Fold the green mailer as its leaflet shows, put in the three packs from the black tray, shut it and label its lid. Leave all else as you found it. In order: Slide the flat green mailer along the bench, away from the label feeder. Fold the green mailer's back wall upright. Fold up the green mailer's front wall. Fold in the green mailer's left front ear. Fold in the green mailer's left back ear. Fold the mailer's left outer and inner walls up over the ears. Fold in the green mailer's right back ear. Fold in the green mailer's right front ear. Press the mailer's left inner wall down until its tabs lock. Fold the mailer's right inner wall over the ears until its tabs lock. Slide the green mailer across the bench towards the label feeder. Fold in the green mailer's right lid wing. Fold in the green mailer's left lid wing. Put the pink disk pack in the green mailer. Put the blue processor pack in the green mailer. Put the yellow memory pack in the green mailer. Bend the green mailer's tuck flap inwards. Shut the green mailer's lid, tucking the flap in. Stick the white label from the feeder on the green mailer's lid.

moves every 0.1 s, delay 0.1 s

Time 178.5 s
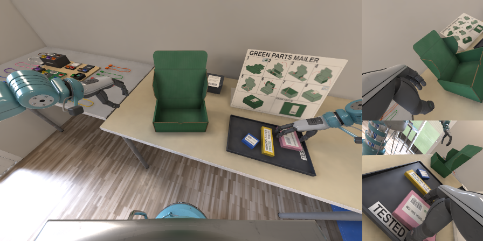C552 R629625321500600500404500528085t515497625i521597625m504597625e627562255 L441582341524593526456534417041t515481624i521425625m504425625e369542256 E500552

Rt500502500i500496500m500497500
Rt500509500i500493500m500491500
Rt500511500i500493501m500495500
Rt500503500i500493501m500495500
Rt500502500i500496500m500499500
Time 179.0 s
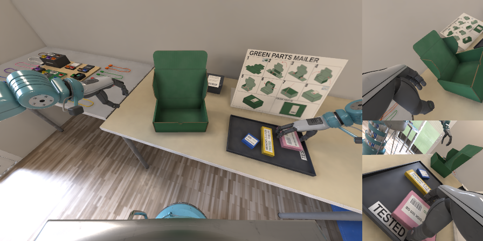C552 R629625321500600500404500528075t515502624i521592625m504592625e627562255 L441582341524593526456534417041t515481624i521425625m504425625e369542256 E500552

Rt500508501i500493500m500496500
Rt501517501i500491500m500495500
Ri500490501
Rt501517500i500489500m500494499
hold
R500497500
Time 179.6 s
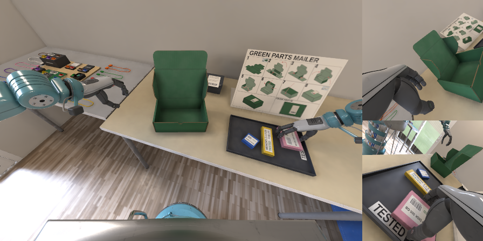C552 R629625321500600500404500528073t515502625i521589625m504590625e627562255 L441582341524593526456534417041t515481624i521425625m504425625e369542256 E500552

R500483500m500495500
R500469500
R500476500
R500490500
